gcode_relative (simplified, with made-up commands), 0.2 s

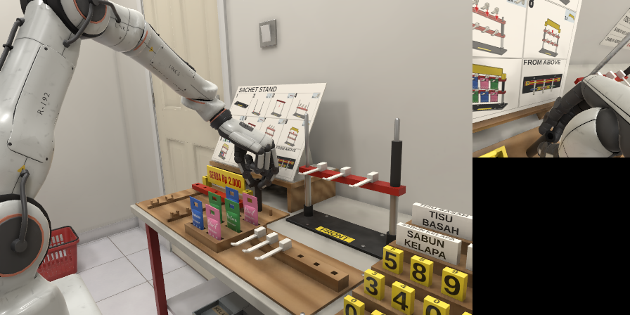R 678 206 91, 8 6 -99, 64 -77 0, 9, tips 21 50 176, 34 81 178, 9 80 178, -14 57 89, -30 56 80. Base. Camera 89 -515 376, 57 79 -22, 80 -60 -7

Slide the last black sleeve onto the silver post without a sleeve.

G91 G1 X-0.1 Y-0.7 Z6.4 A0.0 B0.0 C0.0 S0.0
M100 (ring) 0.1 1.0 -2.4
M100 (little) -0.6 0.6 -1.4
